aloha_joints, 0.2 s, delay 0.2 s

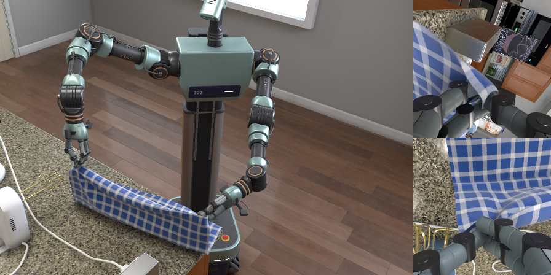R joints -17 119 88 119 -59 -59, 516 -559 1130, 26 -2 -97, 53 84 12, 0, tips 0 -4 145, 12 2 147, -12 8 147. L joints 64 -17 21 70 -45 115, 769 -151 1075, 47 -86 -21, 39 -1 92, 0, tips 0 6 146, 12 -5 149, -12 2 146. Torso joints 740. Camera 1742 -362 2061, -81 17 -56, 17 98 6
[1.109, -0.301, 0.366, 1.223, -0.791, 2.006, 0.00, 0.000, 0.006, 0.146, 0.012, -0.005, 0.149, -0.012, 0.002, 0.146, -0.296, 2.085, 1.534, 2.082, -1.029, -1.027, 0.00, 0.000, -0.004, 0.145, 0.012, 0.002, 0.147, -0.012, 0.008, 0.147, 0.740]

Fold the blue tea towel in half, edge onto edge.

[1.107, -0.297, 0.364, 1.226, -0.802, 1.995, 0.00, 0.000, -0.007, 0.140, 0.012, 0.010, 0.142, -0.012, 0.009, 0.142, -0.300, 2.086, 1.537, 2.082, -1.034, -1.024, 0.00, 0.000, 0.002, 0.143, 0.012, -0.002, 0.144, -0.012, 0.001, 0.144, 0.740]
